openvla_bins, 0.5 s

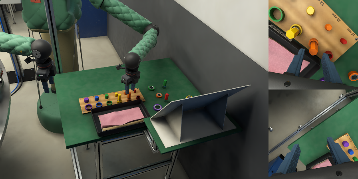R -421 -17 1154, -7 76 64, 5 -64 77, 59. L -25 4 1384, -7 77 64, 68 -43 60, 38. Base. Camera 1771, 7 -76 -64

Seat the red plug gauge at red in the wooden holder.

128 128 128 128 128 128 138 140 127 129 128 128 128 88 128 128 128
